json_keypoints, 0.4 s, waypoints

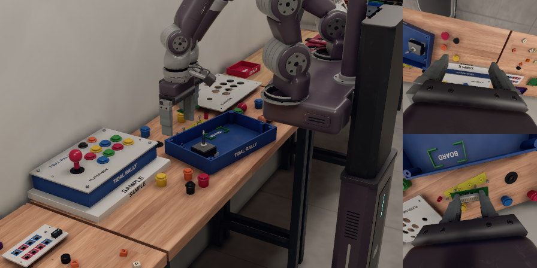R 476 21 108, 1 1 -100, 25 97 1, 42. L 256 423 253, 0 0 -100, 0 100 0, 94. Base. Camera -485 1558 893, 46 -77 -44, -86 -51 -1
{"right": {"points": [474.9, 19.9, 228.5, 468.3, -9.5, 108.2, 483.6, 50.8, 108.7]}, "left": {"points": [256.6, 422.9, 373.0, 256.3, 479.7, 252.9, 256.3, 365.7, 253.0]}, "base": [0.0, 0.0, 0.000]}

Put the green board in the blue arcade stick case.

{"right": {"points": [391.4, 1.6, 227.5, 384.2, -26.2, 107.4, 398.7, 30.7, 107.7]}, "left": {"points": [256.9, 422.6, 372.2, 256.8, 479.6, 252.2, 256.8, 365.6, 252.2]}, "base": [-0.3, -0.2, 0.000]}
